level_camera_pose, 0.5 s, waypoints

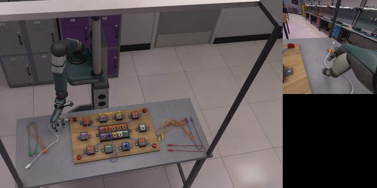R -372 1779 1120, 31 87 -38, -64 -10 -76, 20, tips 15 23 124, 15 71 125, 7 44 74. Base. Camera 1846, 8 77 63, 100 -10 0
R407945530531587462436490424020t500500500i500500500m500500500 B500500500

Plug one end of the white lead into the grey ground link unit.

R403926535523590464441484421020m500500499
